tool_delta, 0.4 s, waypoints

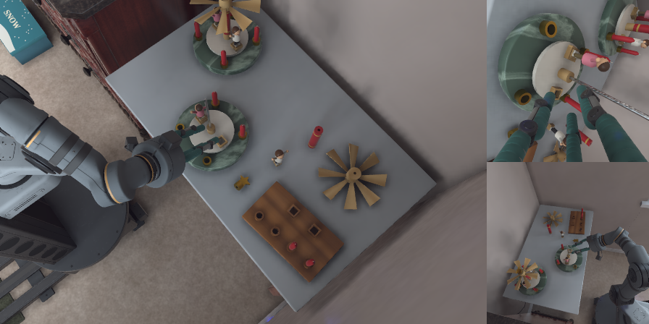R -92 944 362, 50 66 55, -41 -38 83, 39. Camera 1051, 0 95 31, 100 0 0

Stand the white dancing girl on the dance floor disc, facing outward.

R410386571526492524499
